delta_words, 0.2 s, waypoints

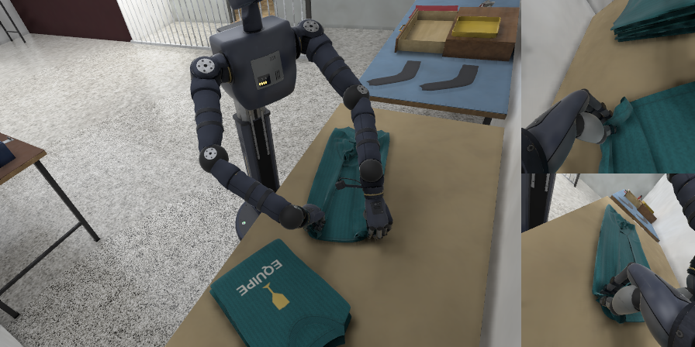R 37 922 738, 5 100 7, 56 -9 82, 0, tips 15 37 125, 22 51 126, 5 53 126, -13 48 122, -28 49 109. L 236 924 682, 0 100 4, -6 -4 100, 3, tips 14 -34 125, 21 -52 126, 1 -53 127, -13 -48 122, -28 -49 109. Base. Camera 942, -10 66 75, 99 15 0

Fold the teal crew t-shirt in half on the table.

R right 0 tipaway 0t506546473i496474486m501485492r500499500l500500500 L right 1 tipaway 0 close 3t508453473i497527486m504516492r500501500l500499500 B500500500
